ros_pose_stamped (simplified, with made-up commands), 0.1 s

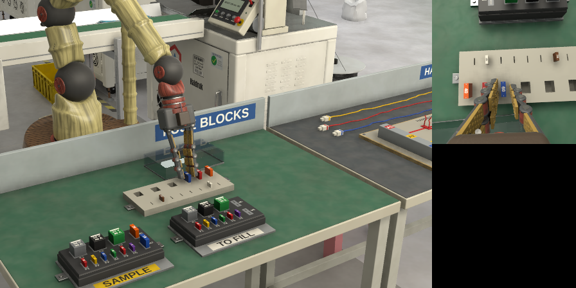R 500 217 47, 33 7 -94, 23 -97 0, 23. Base. Camera 2072 -308 848, -85 33 -40, 35 93 2
pose: {position: {x: 0.4995, y: 0.2167, z: 0.0469}, orientation: {x: -0.979, y: -0.113, z: -0.171, w: 0.017}}
gripper: {position: 0.0226}
base: {forward: 0.0000, left: 0.0000, turn_left: 0.000}

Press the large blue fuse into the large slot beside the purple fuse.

pose: {position: {x: 0.5000, y: 0.2174, z: 0.0464}, orientation: {x: -0.979, y: -0.114, z: -0.171, w: 0.017}}
